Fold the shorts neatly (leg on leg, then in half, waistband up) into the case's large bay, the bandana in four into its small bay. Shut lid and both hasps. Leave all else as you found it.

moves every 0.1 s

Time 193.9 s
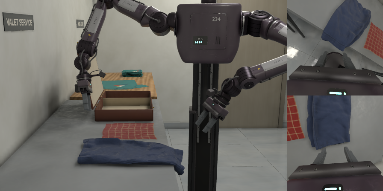C512 R436594609512595471499470404060e455466666 L562610588443582501461472588050e671525572

R503484486508499498500e497504496 L508492490511491499500
R503485486507499498500 L507493491511492500500
R503487487507499499500 L506493492510492500500
R504488488507499499500 L507494492509492499500
R503488490506500499500 L506494493508493499500
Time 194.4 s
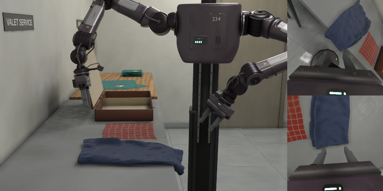C512 R437587601516598485500484401060e454467662 L565606582444582509447456573050e675521573

R503489492505500499500 L505495495507494500500
R503491493504499499500 L505495496506495500500
R502493495503499499500 L504496497505496500500
R502495498 L503498498
L502499500
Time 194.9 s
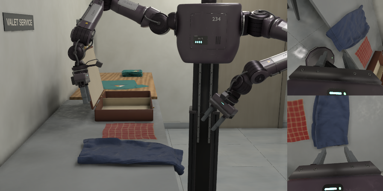C512 R438583597518598492501491400060e453468659 L567604580443581512441449563050e677520574

L501499501500500500500
hold
hold
B500502496
B500505489
